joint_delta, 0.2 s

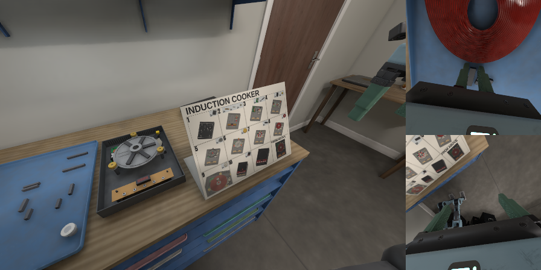R joints 25 128 17 103 130 -92 21, 402 -420 1155, 0 0 -100, 0 -100 0, 110. L joints 103 100 -83 106 -90 82 -57, 343 582 880, -1 1 -100, 90 44 0, 21. Torso joints 393. Base. Camera 203 -11 1305, 75 -10 -65, -13 -99 0

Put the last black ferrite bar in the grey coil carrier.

L500503499503500494499479 B500500500
